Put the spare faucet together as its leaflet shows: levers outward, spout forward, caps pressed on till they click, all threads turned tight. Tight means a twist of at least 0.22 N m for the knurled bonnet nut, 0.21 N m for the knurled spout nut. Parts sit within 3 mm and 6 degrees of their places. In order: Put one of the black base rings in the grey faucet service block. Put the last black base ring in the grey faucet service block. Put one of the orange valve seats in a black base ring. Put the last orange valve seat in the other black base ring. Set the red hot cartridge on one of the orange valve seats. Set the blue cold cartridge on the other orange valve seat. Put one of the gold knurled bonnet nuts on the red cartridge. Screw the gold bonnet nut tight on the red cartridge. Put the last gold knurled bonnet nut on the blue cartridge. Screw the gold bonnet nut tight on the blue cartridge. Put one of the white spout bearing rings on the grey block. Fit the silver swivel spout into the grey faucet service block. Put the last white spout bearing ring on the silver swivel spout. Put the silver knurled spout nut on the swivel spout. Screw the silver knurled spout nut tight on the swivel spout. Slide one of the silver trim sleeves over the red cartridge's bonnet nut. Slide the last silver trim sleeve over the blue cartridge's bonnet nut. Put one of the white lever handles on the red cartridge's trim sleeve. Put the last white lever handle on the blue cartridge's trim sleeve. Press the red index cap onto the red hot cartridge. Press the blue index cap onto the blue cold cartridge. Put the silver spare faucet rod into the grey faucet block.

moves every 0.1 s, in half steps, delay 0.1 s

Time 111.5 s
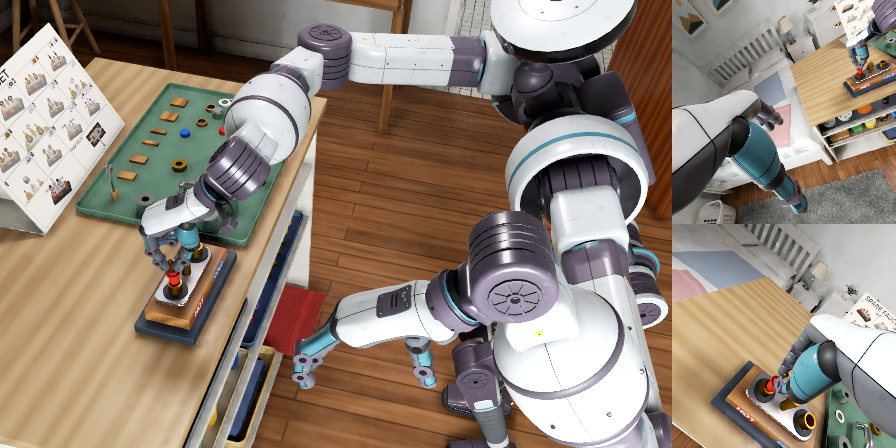C543 R438738468494600500400494503000t522545652i525569655m509556579e504691578 L520677369500600501600500495119t521514652i530370654m506370654e613712363

hold
R498502502
hold
R496502500
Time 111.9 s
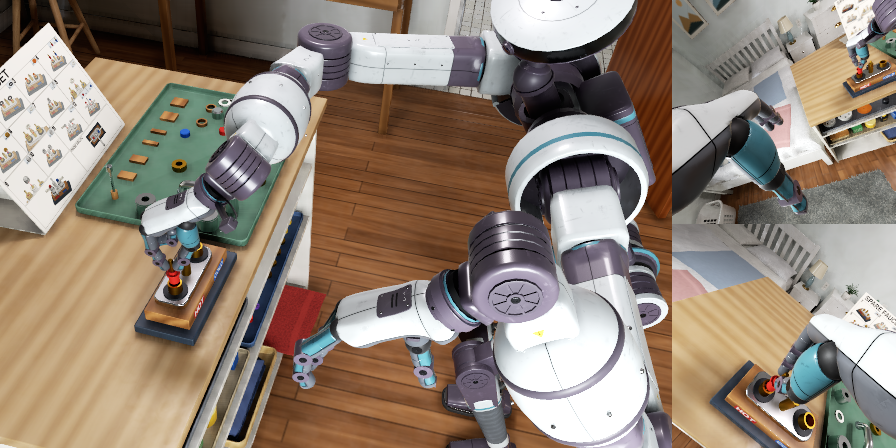C543 R438738469494600500400494503000t522545652i525569655m509556579e504691578 L520677369500600501600500495119t521514652i530370654m506370654e613712363

R498502498
R498502496
R500502496
hold
